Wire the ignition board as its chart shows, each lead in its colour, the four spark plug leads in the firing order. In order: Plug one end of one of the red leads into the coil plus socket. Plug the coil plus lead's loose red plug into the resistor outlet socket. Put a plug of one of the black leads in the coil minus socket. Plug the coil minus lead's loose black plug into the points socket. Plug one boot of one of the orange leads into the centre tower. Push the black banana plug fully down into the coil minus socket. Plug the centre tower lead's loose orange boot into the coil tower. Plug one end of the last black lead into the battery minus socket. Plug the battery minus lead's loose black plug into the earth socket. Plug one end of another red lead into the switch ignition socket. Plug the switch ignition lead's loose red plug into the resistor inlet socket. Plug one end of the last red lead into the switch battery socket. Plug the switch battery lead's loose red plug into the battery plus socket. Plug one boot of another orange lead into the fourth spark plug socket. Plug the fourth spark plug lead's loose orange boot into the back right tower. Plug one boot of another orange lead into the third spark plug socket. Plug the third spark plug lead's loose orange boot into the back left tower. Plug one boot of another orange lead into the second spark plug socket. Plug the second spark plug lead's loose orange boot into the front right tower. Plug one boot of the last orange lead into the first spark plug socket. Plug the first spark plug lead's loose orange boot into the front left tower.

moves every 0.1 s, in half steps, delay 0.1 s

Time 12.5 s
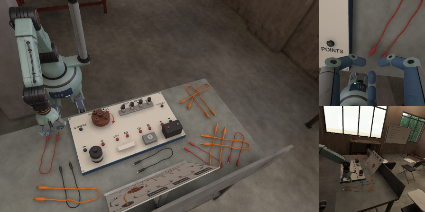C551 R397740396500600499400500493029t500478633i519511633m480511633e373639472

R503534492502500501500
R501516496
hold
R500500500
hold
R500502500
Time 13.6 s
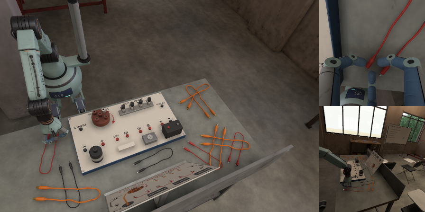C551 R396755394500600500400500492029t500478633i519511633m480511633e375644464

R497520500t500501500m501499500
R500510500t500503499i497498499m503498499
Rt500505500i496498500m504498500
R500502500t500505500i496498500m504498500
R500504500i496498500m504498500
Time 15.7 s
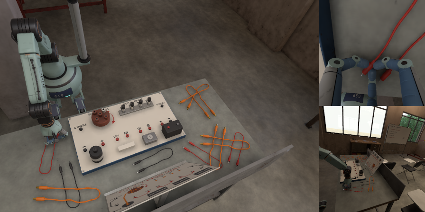C551 R396758394500600500400500491010t500484632i509506631m490507632e375646461

R500478500
R500476500
R500476500t500505497i499496498m501496498
R500478500
R500484500
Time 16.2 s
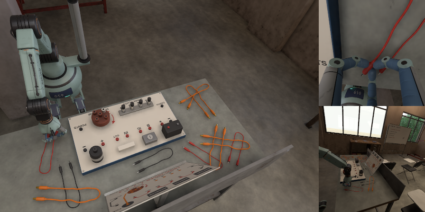C551 R396752394500600500400500491010t500485632i510506631m490507632e374644464

R500490500
hold
R500498500
hold
hold
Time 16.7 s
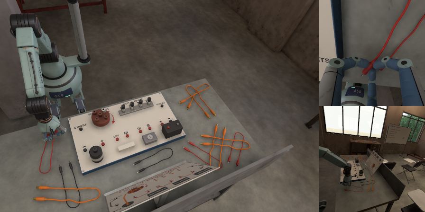C551 R396750394500600500400500491010t500485632i510506631m490507631e374643465

R503498500500492500500t500507495m502494497
R506494499500482500500i497495497m503493496
R508490499500470500500t500508495
R513486500500460500500t500507496
R514480501500446500500
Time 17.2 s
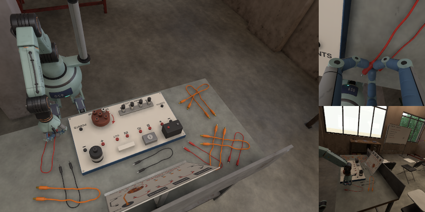C551 R397748394500600500403500475010t500485632i509506631m490506631e374643465

R517478500500436500500
R520478500500434500500
R520478500500434503500
R519478502500434503500
R519478502502432501500
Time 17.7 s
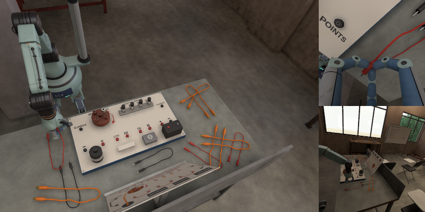C551 R402742394499600500435499424010t500485632i509506631m490506631e375642467

R520476500500432500500
R520478500500432500500
R520476500502432501500
R520476500502432501500t500507495i499495497m502494497
R520478500502434501500
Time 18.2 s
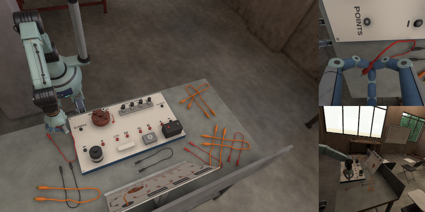C551 R407736394499600500494500400010t500485632i509506631m490506631e376641468

R520480500502432501500
R523484500502432501500
R524488501502432501500
R527490500503432502500
R527494500503434502500i499494498
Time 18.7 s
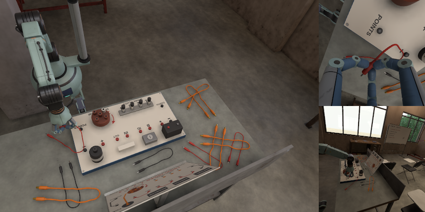C551 R413731394498600500556501417010t500485632i509506631m490506631e378642468

R528498499504432501500
R529500502504432501500
R532500501504432501500
R530498500504434501500
R528498499504434501500
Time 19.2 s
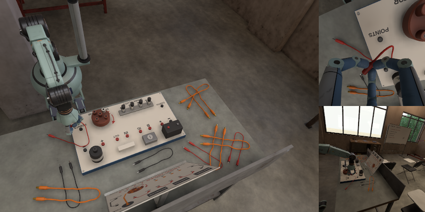C551 R422730394496600502595505468010t500485632i510505631m490506631e382645466

R530500500504434501500
R529500502507432500500
R529498502506436499500
R517500500503462500500
R506500499500488500500
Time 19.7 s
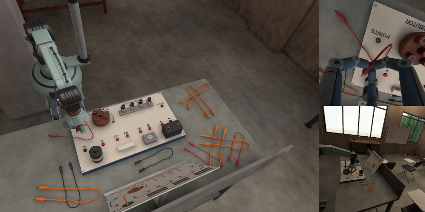C551 R429730395494600504596505527010t500485632i510505631m490506631e387648463

hold
hold
R512500501503472500500
R524498501506444499500
R532500501506434499500
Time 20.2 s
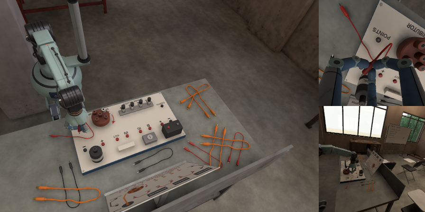C551 R431730395493600505590504544010t500485632i510505631m490506631e388649462

R530500500504432501500
R528500499505434504500
R530498497502434507500
R529500494498438513500
R529502492491442518500
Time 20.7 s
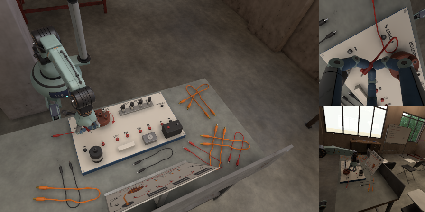C551 R439729394487599503546504588010t500485632i510505631m490506631e394654460

R527504490487444528500
R525502486482446534500
R525504484481448538500
R524504485481450538500
R524506485483450542500
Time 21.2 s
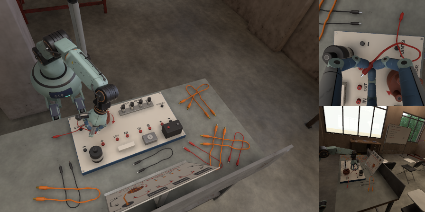C551 R446730390463590477492522597010t500485632i510505631m490506631e404660462

R522508487484452545500t500508494i499495498
R522510487485454546500
R520512487487456548500
R520516487487456550500
R518520489489458552500
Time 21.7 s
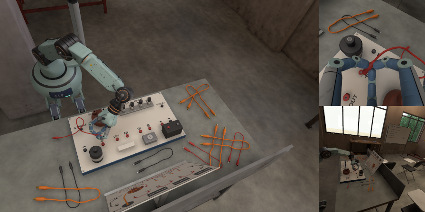C551 R451732385447565445442519579010t500485631i510505631m490506631e414666465

R516522489491462548500
R512524491493468542500
R508524493493476532500
R505522496495484524500
R504518498498490513500
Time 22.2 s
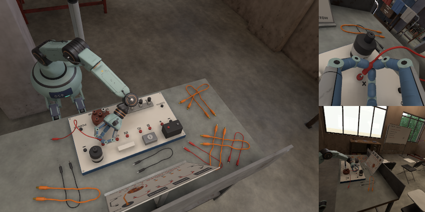C551 R454737382446538425418495557010t500485631i510505631m490506631e421673466

R501514498
hold
hold
hold
hold
